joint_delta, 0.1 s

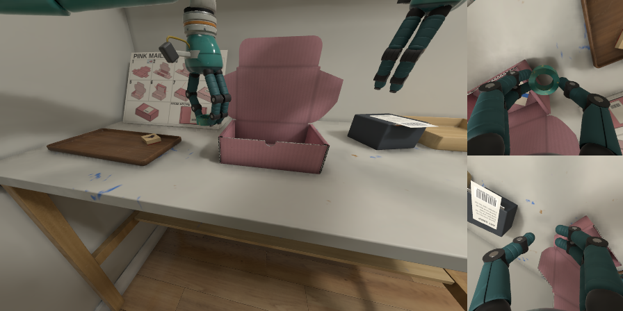R joints 111 68 -78 99 93 -83 -84, 559 -200 979, 20 1 -98, -75 64 -15, 32, tips 0 -25 146, 12 24 146, -12 24 146. L joints 90 52 -55 93 -97 100 117, 530 155 901, -1 1 -100, 51 86 0, 40, tips 0 29 145, 12 -29 146, -12 -28 146. Torso joints 426. Base. Head 12 28. Camera 191 19 988, 86 18 -47, 21 -98 0

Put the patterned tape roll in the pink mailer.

R500501500501500500500501t500500500i500500500m500500500 L532426483447487498494485t500487496i500511497m500509498 B500500500
